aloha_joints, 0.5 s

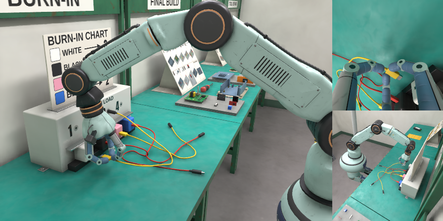R joints 10 39 71 -2 74 18, 517 -111 822, -26 -3 -97, 86 -46 -22, 14, tips 0 -16 131, 13 4 133, -14 4 134. Torso joints 155. Base. Camera 351 603 1254, 1 -93 -36, -100 -2 3
[0.172, 0.685, 1.232, -0.040, 1.284, 0.316, 0.10, 0.000, -0.016, 0.131, 0.013, 0.004, 0.133, -0.014, 0.004, 0.134, 0.155, 0.000, 0.000, 0.000]

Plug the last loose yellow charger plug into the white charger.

[0.182, 0.777, 1.056, -0.043, 1.364, 0.299, 0.00, 0.000, -0.013, 0.129, 0.001, 0.001, 0.126, -0.001, 0.001, 0.126, 0.155, 0.000, 0.000, 0.000]
